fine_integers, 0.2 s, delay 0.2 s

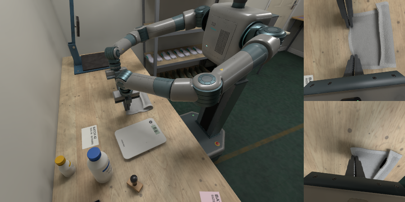R 713 -106 17, 0 28 -96, -100 1 0, 4. L 714 34 17, -1 -28 -96, -100 1 1, 4. Base. Camera 832 652 644, -30 -67 -68, -92 40 2
71283,-10569,1711,-20575,20848,2951,353,71440,3445,1701,20555,-20800,2856,384,0,0,0

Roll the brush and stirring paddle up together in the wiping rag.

70199,-10630,6159,-20526,20736,2704,0,70258,3540,6044,20653,-20927,2990,0,7,-18,0
